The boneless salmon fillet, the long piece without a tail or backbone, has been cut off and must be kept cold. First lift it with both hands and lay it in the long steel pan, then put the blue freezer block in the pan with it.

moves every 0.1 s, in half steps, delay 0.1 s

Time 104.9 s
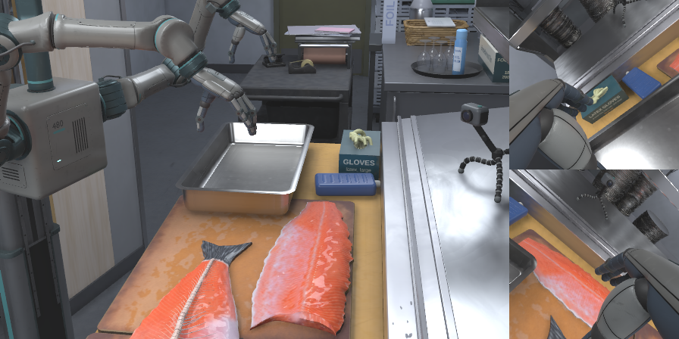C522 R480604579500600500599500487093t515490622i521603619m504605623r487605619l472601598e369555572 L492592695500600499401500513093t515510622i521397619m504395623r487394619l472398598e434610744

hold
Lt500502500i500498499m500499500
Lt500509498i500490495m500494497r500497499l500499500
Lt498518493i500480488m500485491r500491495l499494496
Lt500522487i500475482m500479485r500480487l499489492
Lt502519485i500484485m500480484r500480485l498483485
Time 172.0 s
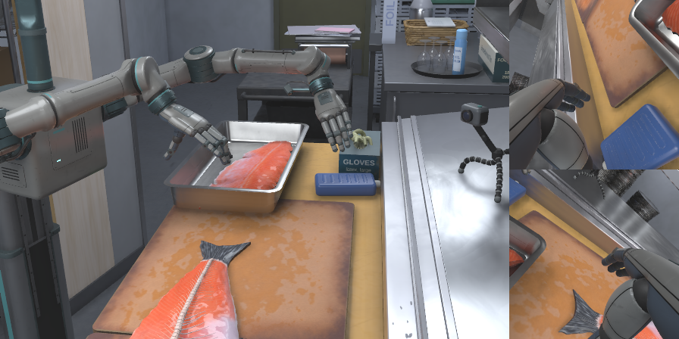C522 R463625586505600499596495472093t515473614i521620608m504621612r488622609l471616587e372592534 L549642654532595500497501600093t515517618i521389615m504387619r487387615l472391593e458602709

L516536498500500500500
L508518498
hold
hold
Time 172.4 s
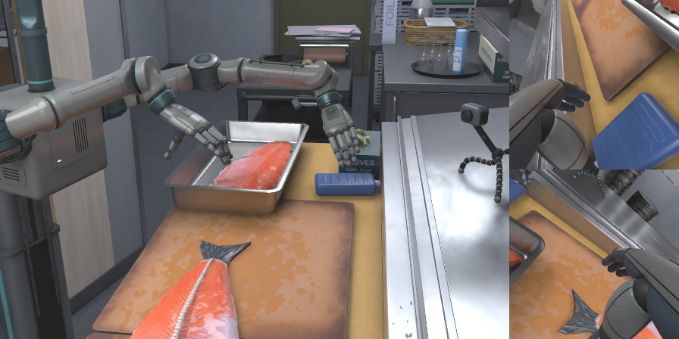C522 R463625586505600498596495472093t515473614i521620608m504621612r488622609l471616587e372593534 L552649654532595500497501600093t515517618i521389615m504387619r487387615l472391593e459605706

hold
hold
hold
R502502500
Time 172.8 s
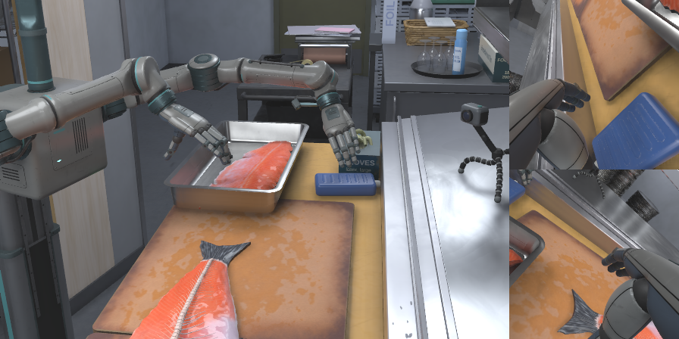C522 R463625586505600498596495472093t515473614i521620608m504621612r488622609l471616587e372593534 L552649654532595500497501600093t515517618i521389615m504387619r487387615l472391593e459605706

L502500500
R502502501
hold
hold
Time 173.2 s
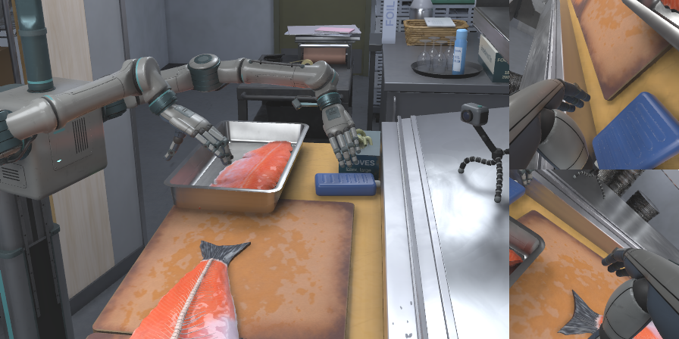C522 R463625586505600498596495472093t515473614i521620608m504621612r488622609l471616587e372593535 L552649654532595500497501600093t515517618i521389615m504387619r487387615l472391593e459605706

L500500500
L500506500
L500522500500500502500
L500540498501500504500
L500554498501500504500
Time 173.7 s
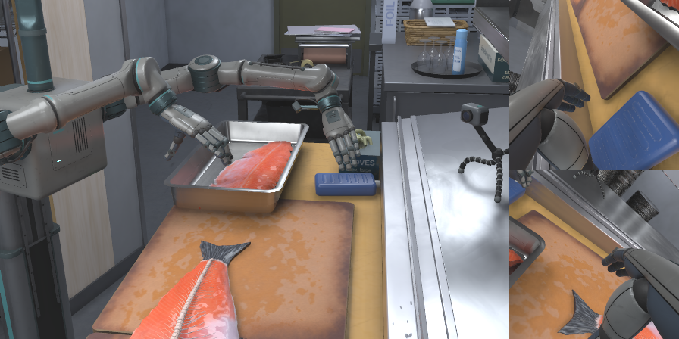C522 R463625586505600498596495472093t515473614i521620608m504621612r488622609l471616587e372593535 L552654654531595500497501600093t515517618i521389615m504387619r487387615l472391593e460606705

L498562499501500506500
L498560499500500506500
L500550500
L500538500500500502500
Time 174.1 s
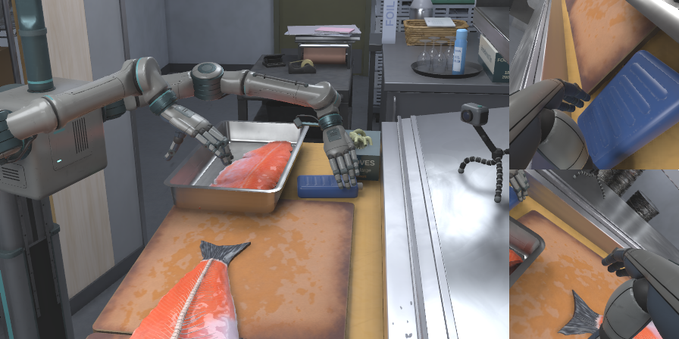C522 R463625586505600498596495472093t515473614i521620608m504621612r488622609l471616587e372593535 L551667653527596500497500600093t515517618i521389615m504387619r487387615l472391593e461612703

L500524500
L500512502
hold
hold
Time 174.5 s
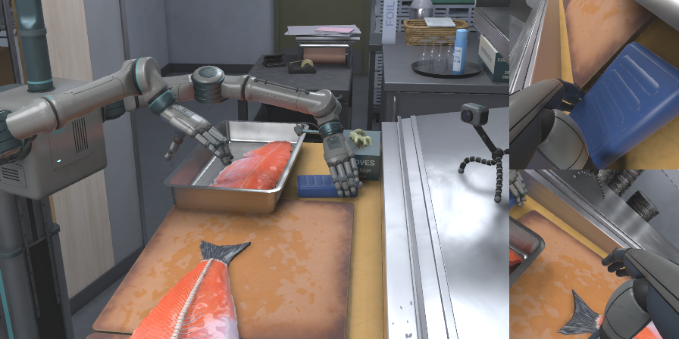C522 R463625586505600498596495472093t515473614i521620608m504621612r488622609l471616587e372593535 L552670653527596501497500600093t515517618i521388614m504387619r487387615l472391593e461613702

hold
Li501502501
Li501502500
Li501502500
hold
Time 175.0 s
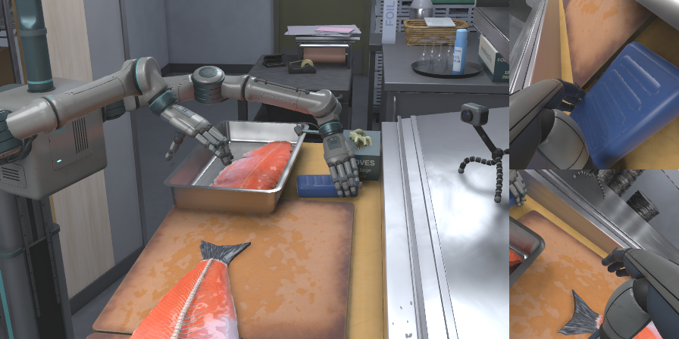C522 R463625586505600498596495472093t515473614i521620608m504621612r488622609l471616587e372593535 L552670653527596501497500600093t515517618i522390615m504387619r487387615l472391593e461613702

L498500499
L486500495500496502500i499499500
L476500494500490502500e487488540
L464500495500490500500
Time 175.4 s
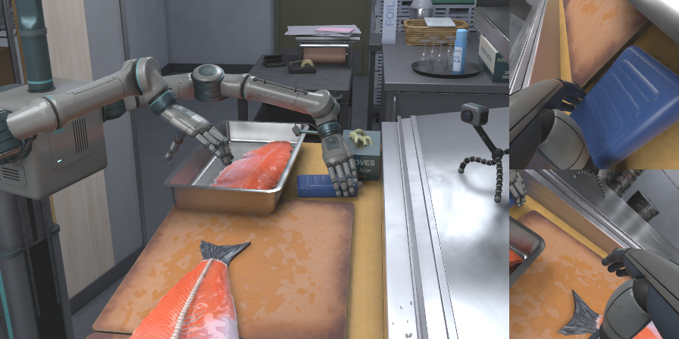C522 R463625586505600498596495472093t515473614i521620608m504621612r488622609l471616587e372593535 L549670653526597502493499600093t515517618i521389615m504387619r487387615l472391593e460611706

L458498496500492498500
L460500498
L470500497
L485500498
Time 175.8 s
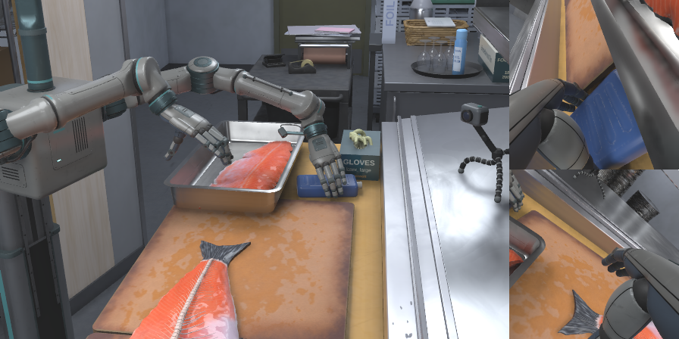C522 R463625586505600498596495472093t515473614i521620608m504621612r488622609l471616587e372593535 L541670652527596503490500599093t515517618i521389615m504387619r487387615l472391593e456608716

hold
hold
hold
Lt500488504i500511506m500513504r500510505l500510507
Lr500511505
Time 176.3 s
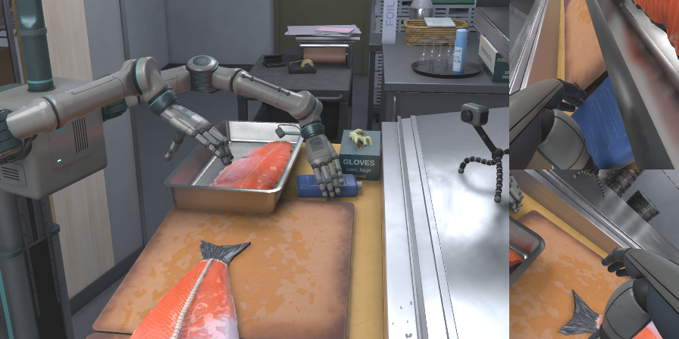C522 R463625586505600498596495472093t515473614i521620608m504621612r488622609l471616587e372593535 L540670652526596503490500599093t515517618i521389615m504387619r487387615l472391593e456608717

Li500512505m500512503r500511504l500510506
Li500502501m500509501r500510501l500508504
Lt500502499m500502500r500506500l500503502
Lt500491501i500506502m500504501r500501500
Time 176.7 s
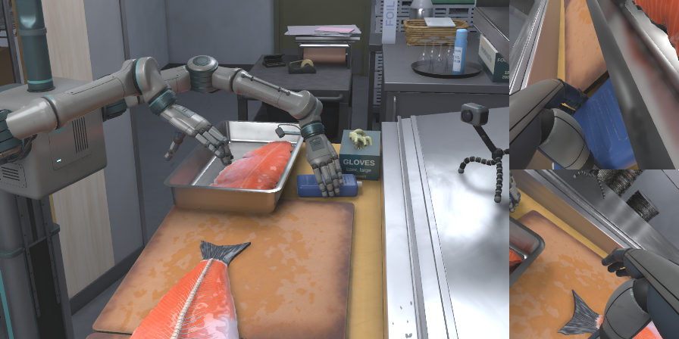C522 R463625586505600498596495472093t515473614i521620608m504621612r488622609l471616587e372593535 L540670652526596503490500600093t515508622i521398620m504402623r487400619l472404601e456608716

Lt501477502i500513503m500506501r500503501
Lt501472502i500514503m501508501r500504501
L500494500t501472501i500516503m501513499l500501501
L502480500t501466501i500518503m500515499l500506502
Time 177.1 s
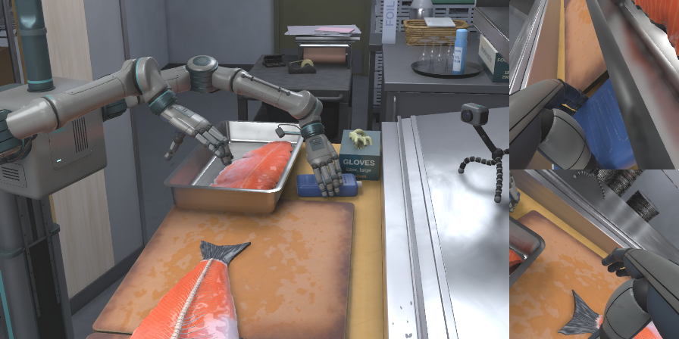C522 R463625586505600498596495472093t515473614i521620608m504621612r488622609l471616587e372593535 L540670652526596503490499600090t515507622i521401620m504403623r487401619l472404601e456608716

L502458500500500498500
L502440500499500494500t499465501i499516503m500513500
L501424498499500494500
L503410497499500494500
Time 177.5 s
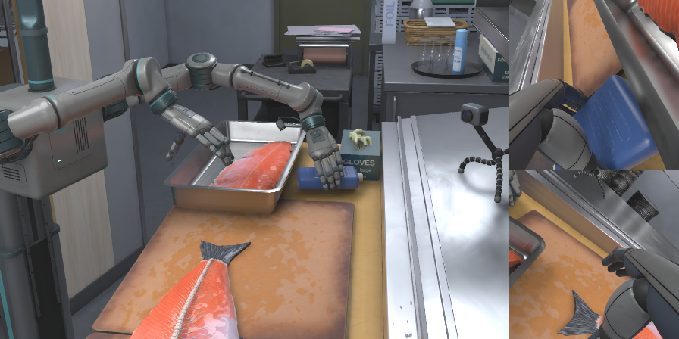C522 R464625586505600498596495472093t515473614i521620608m504621612r488622609l471616587e372593535 L541660652528596503490500600089t516508622i521402621m504405623r487402620l472410603e454604717

L503404503499500494500
L495402514499500494500e487480516
L477422533499502494500
L457454560499506496500t498465501i500514503m500511500r501502500
